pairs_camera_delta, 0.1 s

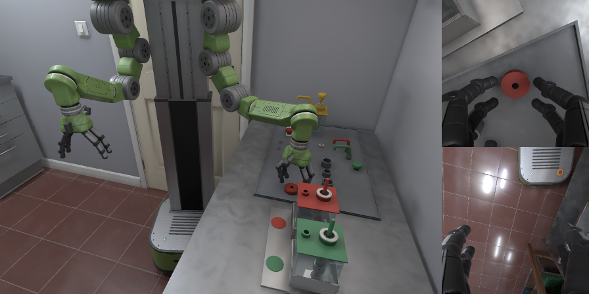R -471 19 912, 1 85 52, 100 1 -4, 126, tips 18 -74 147, 18 74 147, -18 74 147, -18 -74 147. L 262 125 951, 1 85 52, -74 -34 58, 52, tips 19 34 147, 18 -34 146, -18 -34 147, -18 34 147. Base. Camera 1454, -1 -86 -52

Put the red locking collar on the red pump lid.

R: position x=+0 y=+0 z=+0 rotation rx=+0.0 ry=+0.0 rz=+0.1 | L: position x=+0 y=+20 z=+12 rotation rx=-0.1 ry=+0.1 rz=-0.1 thumb thumb_x=+0 thumb_y=+0 thumb_z=+0 index index_x=+0 index_y=+0 index_z=+0 middle middle_x=+0 middle_y=+0 middle_z=+0 ring ring_x=+0 ring_y=+0 ring_z=+0
